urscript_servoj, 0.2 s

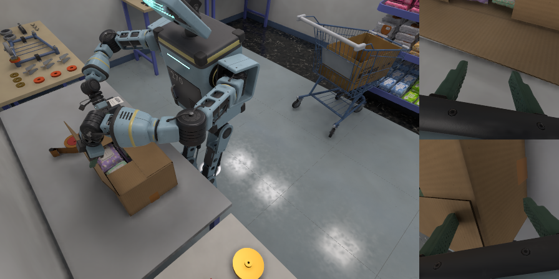R joints 85 60 -98 102 110 -51 29, 423 -225 177, 1 57 -82, 1 -82 -57, 96. L joints 105 27 -93 73 98 -65 42, 608 101 353, 28 -35 -89, 11 94 -33, 62. Torso joints 514. Base. Camera 646 865 1098, -44 -53 -73, -77 64 -1
servoj([1.4822, 1.0479, -1.7119, 1.7837, 1.9201, -0.8838, 0.5017]) # right
rq_move(32) # right
servoj([1.8252, 0.4665, -1.6208, 1.2746, 1.7112, -1.1367, 0.7315]) # left
rq_move(112) # left
set_torso([0.514])
set_base([0.000, 0.000, 0.0000])

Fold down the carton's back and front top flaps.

servoj([1.4886, 1.0463, -1.7198, 1.7873, 1.8983, -0.8832, 0.5232]) # right
rq_move(34) # right
servoj([1.7634, 0.4442, -1.6188, 1.2159, 1.6835, -1.0904, 0.6879]) # left
rq_move(123) # left
set_base([0.000, 0.000, 0.0001])
